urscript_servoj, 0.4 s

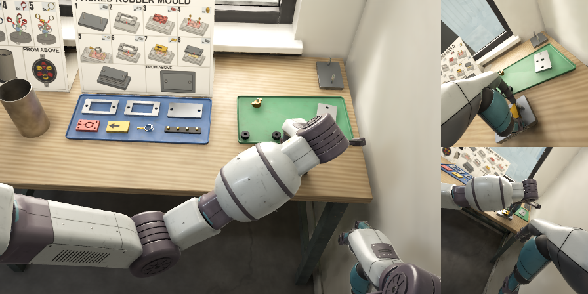R joints 92 12 -65 82 78 -71 -21, 738 199 176, 0 0 -100, 14 99 0, 119, tips 21 -14 152, 30 130 154, 6 130 155. L joints 56 12 17 86 -39 -111 63, 702 572 43, -5 -1 -100, 20 -98 0, 25, tips 24 -26 153, 24 -86 155, 9 -56 78. Torso joints 471. Base. Camera 475 -55 916, 3 61 -79, 100 -4 1
servoj([1.6067, 0.2098, -1.1274, 1.4237, 1.3643, -1.2404, -0.3723]) # right
rq_move(0) # right
set_thumb([0.021, -0.014, 0.152]) # right
set_index([0.030, 0.130, 0.154]) # right
set_middle([0.006, 0.130, 0.155]) # right
servoj([0.9769, 0.2023, 0.2958, 1.5001, -0.6879, -1.9324, 1.0940]) # left
rq_move(201) # left
set_thumb([0.024, -0.026, 0.153]) # left
set_index([0.024, -0.086, 0.155]) # left
set_middle([0.009, -0.056, 0.078]) # left
set_torso([0.471])
set_base([0.000, 0.000, 0.0000])

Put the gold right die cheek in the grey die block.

rq_move(197) # left
set_thumb([0.024, -0.025, 0.153]) # left
set_index([0.024, -0.088, 0.155]) # left
set_base([0.000, 0.000, -0.0001])
